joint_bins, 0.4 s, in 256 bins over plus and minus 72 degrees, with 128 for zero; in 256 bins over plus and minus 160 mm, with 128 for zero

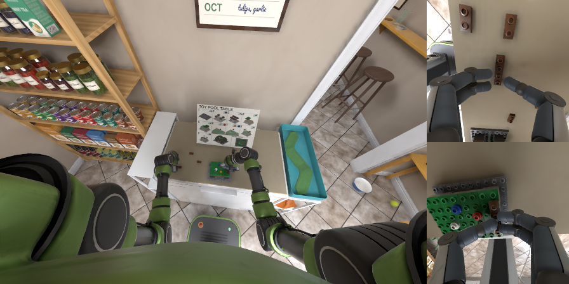R joints -14 2 90 42 -82 101, 463 -47 73, 0 5 -100, 0 -100 -5, 0, tips 0 -9 129, 12 7 131, -12 8 130. L joints 16 -10 96 11 -48 163, 454 310 40, 0 0 -100, 100 5 0, 17, tips 0 17 130, 12 -17 130, -12 -17 130. Torso joints 804. Base. Camera 102 9 947, 54 7 -84, 13 -99 0

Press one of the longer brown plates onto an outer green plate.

128 129 123 129 131 125 0 128 129 128 128 127 127 128 126 127 128 129 127 128 128 128 34 128 128 128 128 128 128 128 128 128 128 128 128 128
